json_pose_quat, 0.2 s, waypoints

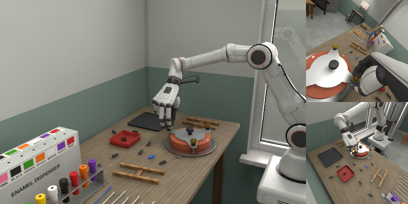R 633 65 86, -2 1 -100, 1 100 1, 19, tips 21 48 176, 34 87 178, 9 89 177, -14 58 84, -30 58 75. Base. Camera 41 1217 648, 48 -81 -33, -86 -51 -1
{"arm": {"position": [0.633, 0.065, 0.086], "rotation": [0.008, -0.005, -1.000, -0.003], "gripper": 0.019, "thumb": [0.021, 0.048, 0.176], "index": [0.034, 0.087, 0.178], "middle": [0.009, 0.089, 0.177], "ring": [-0.014, 0.058, 0.084], "little": [-0.030, 0.058, 0.075]}, "base": [0.000, 0.000, 0.000]}

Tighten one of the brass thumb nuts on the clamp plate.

{"arm": {"position": [0.633, 0.064, 0.087], "rotation": [0.005, -0.198, -0.980, 0.000], "gripper": 0.004, "thumb": [0.024, 0.070, 0.168], "index": [0.032, 0.077, 0.174], "middle": [0.009, 0.079, 0.174], "ring": [-0.015, 0.059, 0.080], "little": [-0.030, 0.058, 0.074]}}
